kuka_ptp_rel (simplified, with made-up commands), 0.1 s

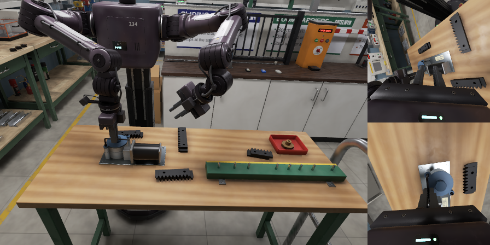R joints 103 5 -115 79 -69 16 77, 513 7 102, 2 0 -100, -100 5 -2, 4. L joints 113 47 -126 79 -73 63 90, 479 229 202, -35 -61 -71, 35 61 -71, 22. Torso joints 779. Base. Camera 1147 228 587, -84 4 -54, 2 100 5

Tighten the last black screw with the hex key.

R: PTP_REL {A1 -0.54, A2 0.03, A3 0.57, A4 -0.96, A5 -0.60, A6 -0.36, A7 2.98}
R: GRIP(0.0)
